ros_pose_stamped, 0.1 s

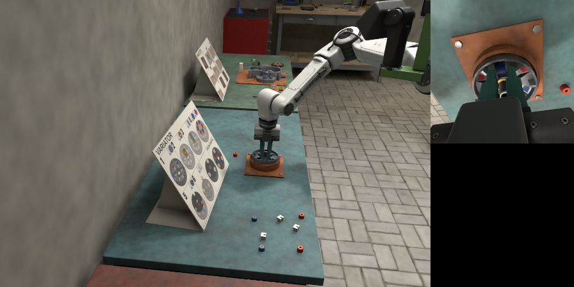R 837 -33 66, 0 0 -100, 93 37 1, 16. Base. Camera 362 1235 799, 43 -78 -46, -87 -49 1
pose: {position: {x: 0.8371, y: -0.0331, z: 0.0658}, orientation: {x: 0.562, y: 0.827, z: 0.003, w: 0.001}}
gripper: {position: 0.0159}
base: {forward: 0.0000, left: 0.0000, turn_left: 0.000}

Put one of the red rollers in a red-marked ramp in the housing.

pose: {position: {x: 0.8418, y: -0.0344, z: 0.0981}, orientation: {x: 0.567, y: 0.823, z: 0.002, w: -0.003}}
gripper: {position: 0.0279}
